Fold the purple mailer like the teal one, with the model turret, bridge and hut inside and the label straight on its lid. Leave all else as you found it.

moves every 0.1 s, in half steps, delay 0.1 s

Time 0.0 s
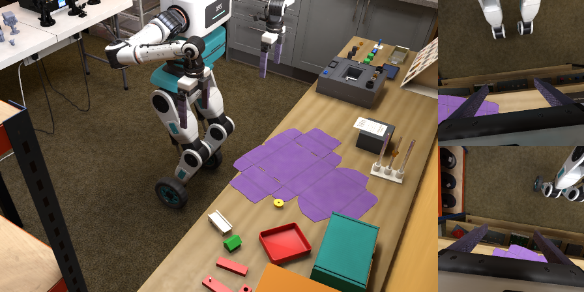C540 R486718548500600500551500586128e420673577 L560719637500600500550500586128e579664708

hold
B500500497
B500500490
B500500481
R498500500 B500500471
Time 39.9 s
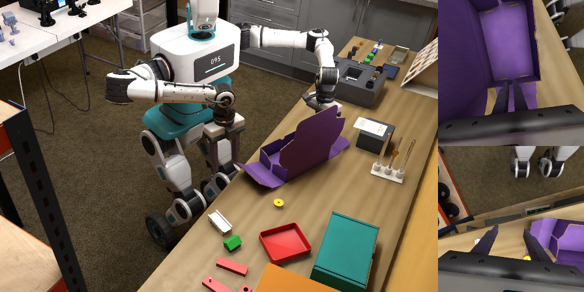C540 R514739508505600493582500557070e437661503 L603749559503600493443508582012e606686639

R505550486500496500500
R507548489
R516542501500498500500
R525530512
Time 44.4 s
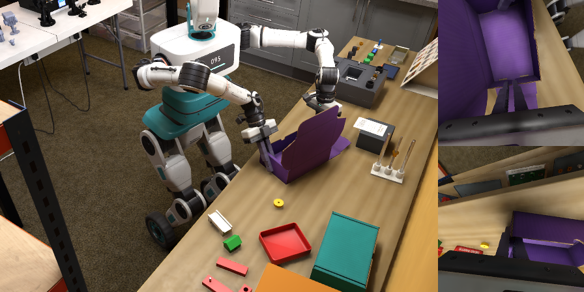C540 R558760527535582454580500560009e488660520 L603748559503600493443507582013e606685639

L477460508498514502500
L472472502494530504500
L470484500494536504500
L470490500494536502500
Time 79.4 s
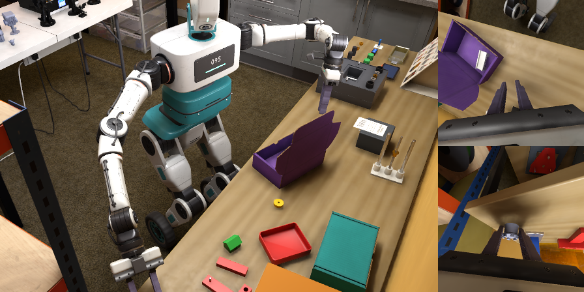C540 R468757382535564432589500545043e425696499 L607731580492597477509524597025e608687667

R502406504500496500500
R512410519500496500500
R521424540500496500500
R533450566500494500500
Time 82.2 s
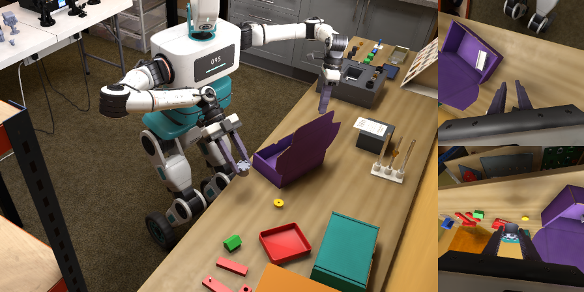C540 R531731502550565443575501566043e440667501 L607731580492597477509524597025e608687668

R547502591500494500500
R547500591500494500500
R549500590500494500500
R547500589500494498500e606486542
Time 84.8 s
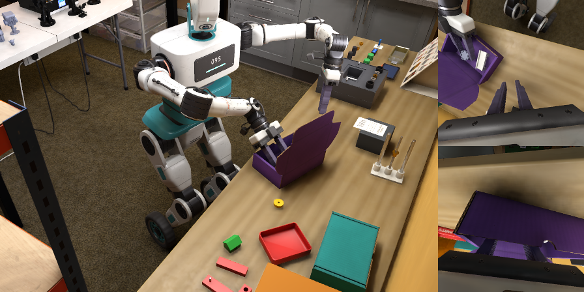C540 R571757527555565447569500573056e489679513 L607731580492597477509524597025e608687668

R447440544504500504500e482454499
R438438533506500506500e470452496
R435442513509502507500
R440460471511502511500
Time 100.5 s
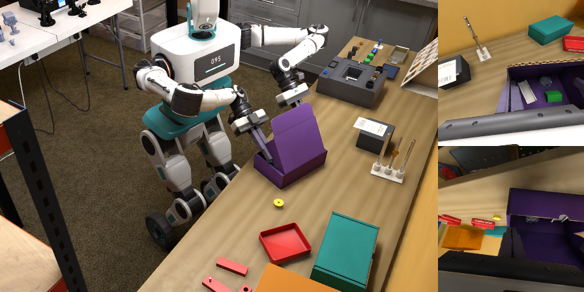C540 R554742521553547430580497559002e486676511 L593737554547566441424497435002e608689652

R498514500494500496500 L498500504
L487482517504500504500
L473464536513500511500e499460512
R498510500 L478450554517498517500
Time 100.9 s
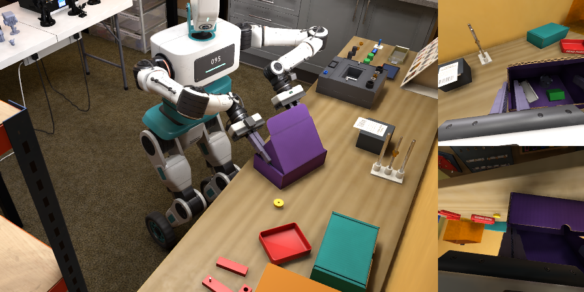C540 R554743521555542428580498560002e487677512 L591737556549562439423498436017e608689653

L493442559518500521500
L519438543516502527500
L537434517510504531483
L535424487505506534500
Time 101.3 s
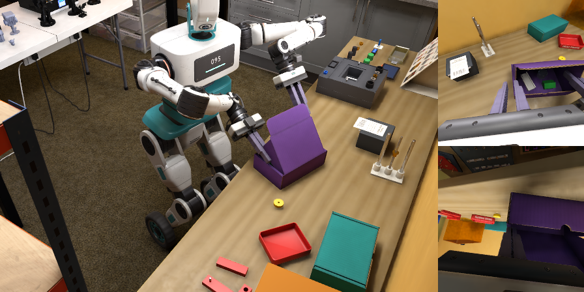C540 R554743521555541428580498560002e487678512 L590725567539576447424494436017e607681664

L521418464503508532500
L488432447500508530500
L455456437500506526500e499474436
L433480433500504520500e496476428
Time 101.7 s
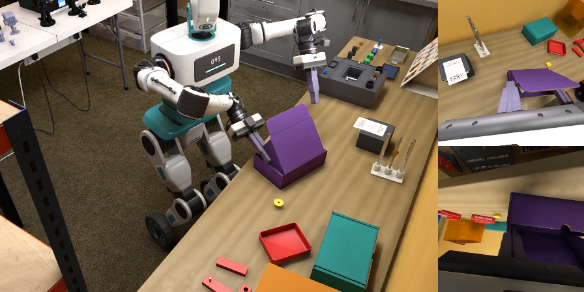C540 R554743521555541428580498560002e487678512 L594709561516584448424477439000e607676663

L420496432499502518500e494484426
L417502434499504516500e490488425
L417504436499504516500
L415510444497502514500
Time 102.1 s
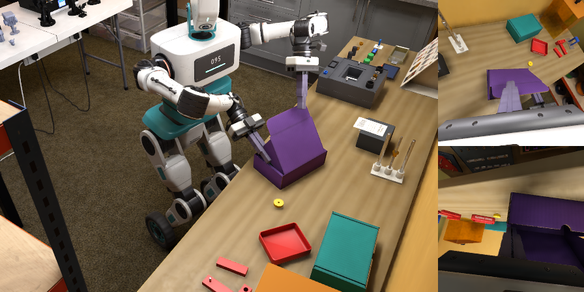C540 R554743521555541428580498560002e487678512 L577706547502586448426466442000e605672646

L416518458499502512500
L439526489503506512500
L465530515509506509500
L480538524511506511500
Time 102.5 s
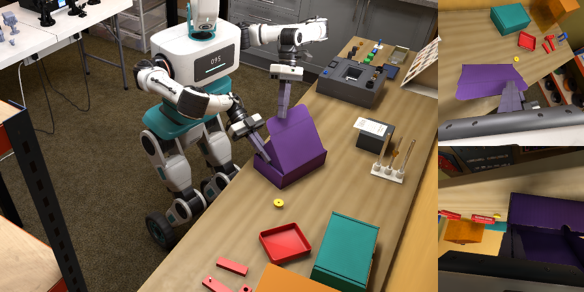C540 R554743521555541428580498560002e487678512 L560709539493586449428460443000e603673635

L481548520513508511500
L491554509511508509500
L498556502508506505500
L505552492500500498500
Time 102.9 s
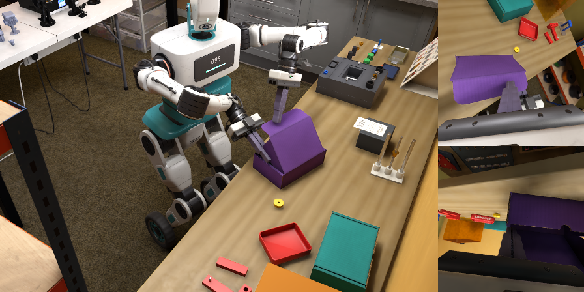C540 R554743522556540428579498561002e488678512 L558718542485588455428459443000e604677635

L513550485491494491500
L518546476487490489500
L518534478489492491500
L502506502504500502500
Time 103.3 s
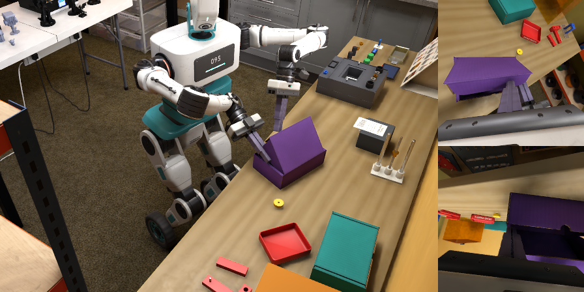C540 R554743521556541428580498560002e487678512 L560725539491586449428459444000e605681636

L488472521515510511500
L500446520517516511500
L524436504510518505500
L541450487504522502500
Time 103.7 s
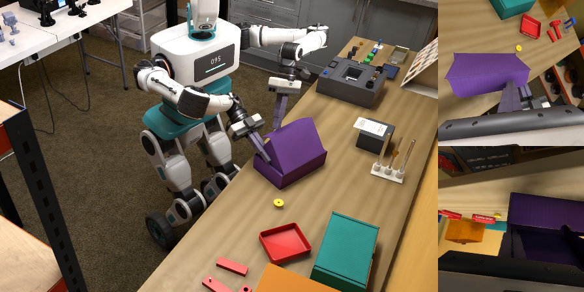C540 R554743521555541427580498559002e488678512 L560719541484589457426460445000e604678635

L548470472500528500500
L545496460498532502500
L539516457496534504540
L533538457493530511540
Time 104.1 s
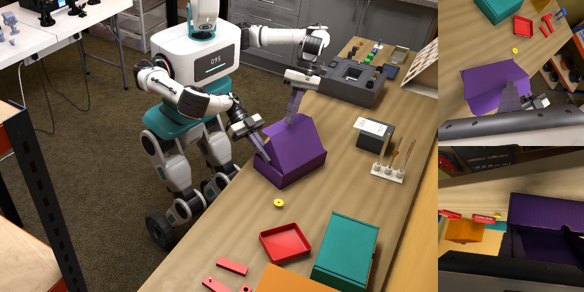C540 R554743521555541427580498560002e488678512 L568714536475589461418459460000e603679631

L529552458491526515540
L525560458489524519540
L523562458489524519540
L521558462489522517540
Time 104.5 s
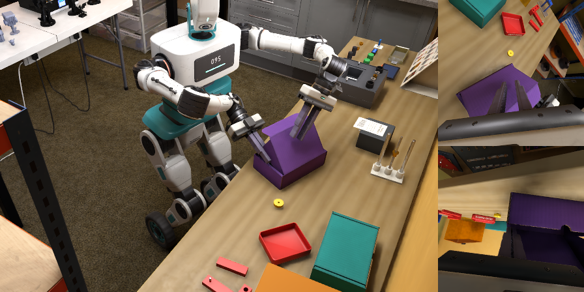C540 R554743521555541427580498560002e488678512 L574724527457583464417448480034e601689623

L518550469489518515540
L511542481491514511540
L504534494494508506532
L500518498
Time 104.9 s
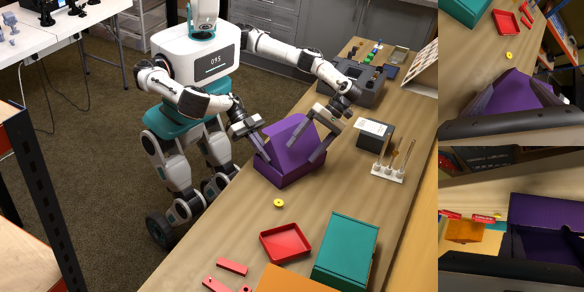C540 R554743521555540427580498560002e488678512 L577736520442574466422437497122e595698615

L502506500498500500500
L502502500
hold
hold
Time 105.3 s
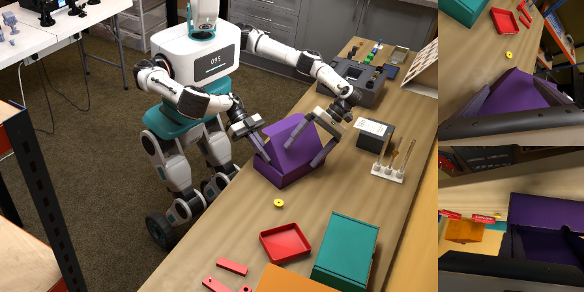C540 R554743521555540427580498560002e488678512 L578737520441573465423437498124e596698615

R500504502 L498506500500504498500
R500498502502500502524 L496510498498506496500
L496508498498504498500
hold
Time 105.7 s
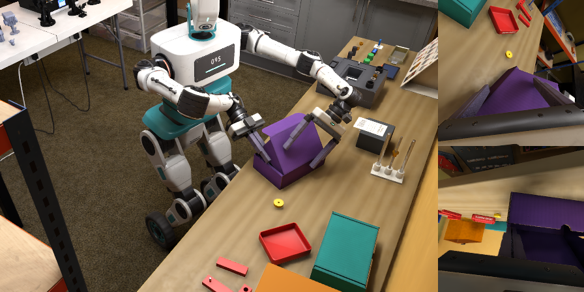C540 R554743521555541427580499560002e487677512 L577738520441573466422438501124e595699615

L498502502500502500500
hold
hold
hold
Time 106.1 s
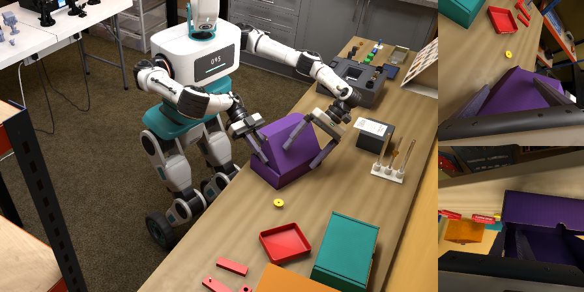C540 R554743521555542427580498560026e487677512 L577739520441573466422437502124e595699615

hold
R500500498
R495498490500502500500
R489494489500504500500
R477484512
R465476541502500502500e509486509
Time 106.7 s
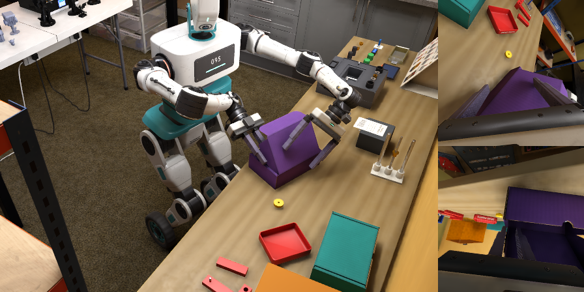C540 R552742520554542427581498558026e486677511 L577739520441573466422438502124e595699615

R458472555513500511500e501468508
R454470554522500518474e484442505
R458472547528498522500e466424505
R465474541530498524500e454434496
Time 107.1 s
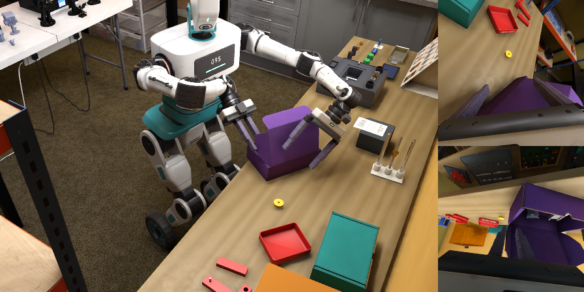C540 R543736531550554432581499559026e486670513 L577739520441573466422438502124e595699615

R475470538532498522500e447458486
R485460537535496515500e442478480
R499448538537496509500e444484480
R513440537537496505500
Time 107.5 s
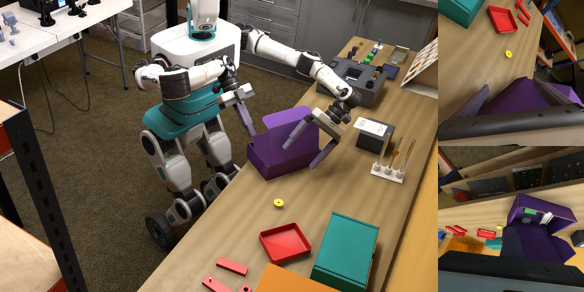C540 R538728540543575450580495560000e474660511 L577739520441573466422438502124e595699615

R533444536536496501500
R550456528536496499500e495526486
R566480517532496499500e511536487
R575500508528496498500
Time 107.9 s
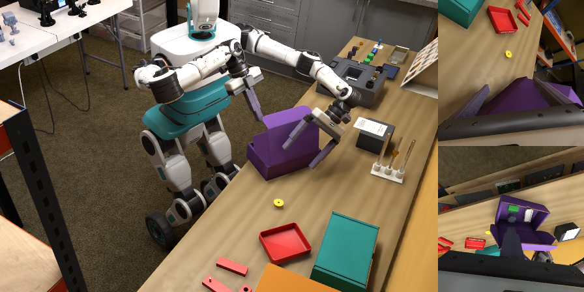C540 R546717547543586473578479559000e468661508 L577739520441573466422438502124e595699615

R567508507520496496500
R550506504514496495500
R528504502
R510502499502500498500
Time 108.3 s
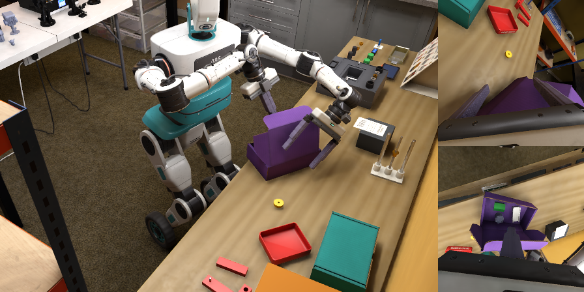C540 R559718548545588487576470558000e473667507 L577739520441573466422438502124e595699615

hold
hold
hold
R484506503496498500500 L528492502498500496500
R466512505492494501500 L559484505497500490500
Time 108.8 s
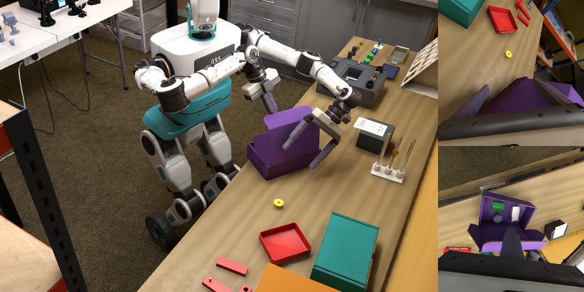C540 R559718548545588487576470558000e473668507 L577739520441573466422438502124e595699615

R454518498488490499500 L579476516495502484500
R447522492486488499530 L586476527492502479460
R447526484484488501500 L588480543492502473460
R448526476480488504500 L583484558492504471460
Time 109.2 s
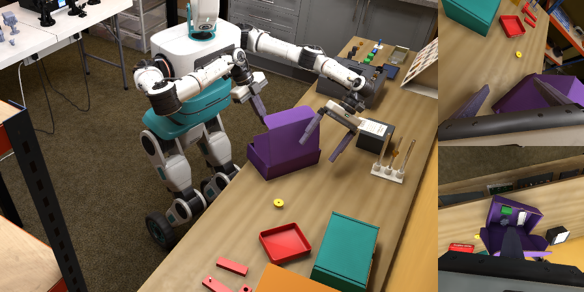C540 R549722547547586482571475566000e467668504 L595734525451579463414449505121e597694616

R447524470480486504500e455500488 L579486566492506469460
R447524470480486502500 L578486568492508469460
R449524470480486502500 L571486567492508469460
R453524470480486504500 L563488567493508466460
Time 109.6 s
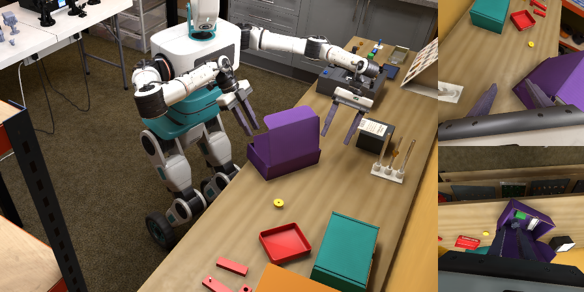C540 R537728541548584474564487576030e458670501 L612731539469586459405472513068e604691632

R462522471480488506500 L536492571493508466473
R472520472480488506500 L502494576493510466500
R488518475480488504500 L476500578495510468500e506496606
R500516476480488504500 L458502572495510468500
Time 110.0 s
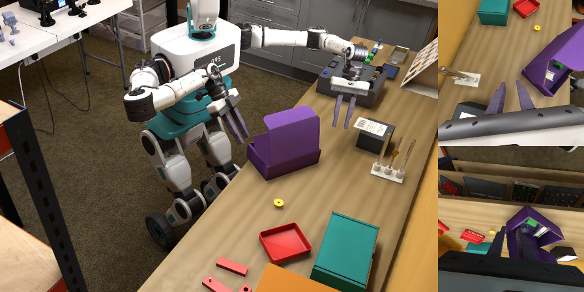C540 R530733535549581467556500583030e450672499 L618729555489589455402498520030e608690652

R512514477478488506500 L448506550496512472500
R520512478478488506500 L446510526498512476500
R523510480482488503500 L454510502501508482500
R517508485486490503500 L463508489501504490500
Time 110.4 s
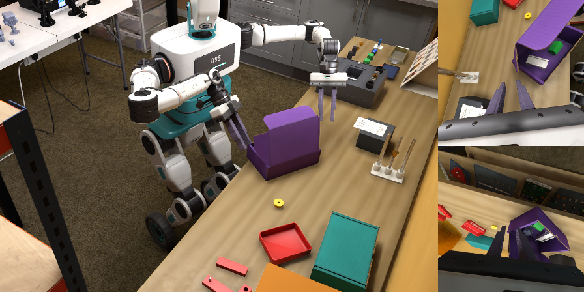C540 R533736530550577459547515587030e452673499 L607730564505588453406519527030e608690669

R509504491492496503500 L479504490500502496500
R504502498
hold
hold
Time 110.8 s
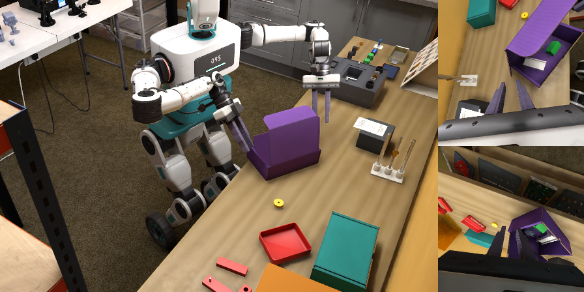C540 R535736528550575457545520587030e455673500 L604731563507588453407523528030e608690667

R508500497 L495500488
R517500493 L492500479500502500500
R521500488500498500500 L492500475
R521498488498498500470 L492498475500502500470
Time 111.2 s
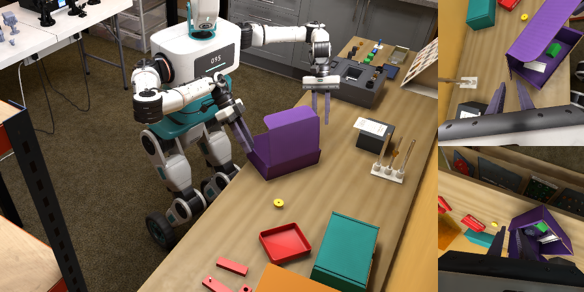C540 R537737527550575457544520587030e455673500 L603731560507588453407522528030e608690665

R521498490e508496503 L494498474
R519500492e506494504 L494500476500500498500e500494478
R511500493 L497500486
L498498496
